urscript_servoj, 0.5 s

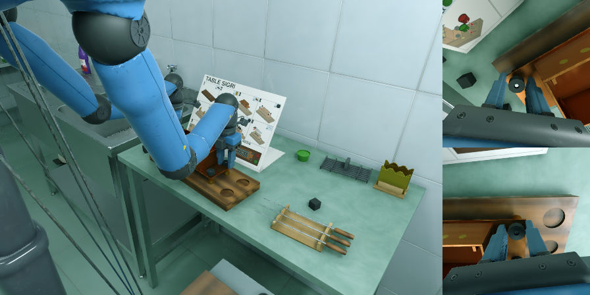R joints -11 18 83 0 -101 -168, 534 -126 81, 0 0 -100, -2 -100 0, 35. L joints -7 26 71 0 -97 133, 588 155 81, 0 1 -100, -80 -59 0, 35. Torso joints 830. Base. Camera -246 -651 704, 70 49 -51, 57 -82 0
servoj([-0.1975, 0.3088, 1.4532, -0.0032, -1.7672, -2.9283]) # right
rq_move(161) # right
servoj([-0.1209, 0.4533, 1.2342, -0.0060, -1.6912, 2.3263]) # left
rq_move(159) # left
set_torso([0.830])
set_base([0.000, 0.000, 0.0000])

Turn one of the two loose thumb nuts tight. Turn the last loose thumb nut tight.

servoj([-0.1977, 0.3100, 1.4516, -0.0033, -1.7668, -2.9259]) # right
rq_move(215) # right
servoj([-0.1197, 0.4546, 1.2313, -0.0055, -1.6904, 2.3263]) # left
rq_move(214) # left
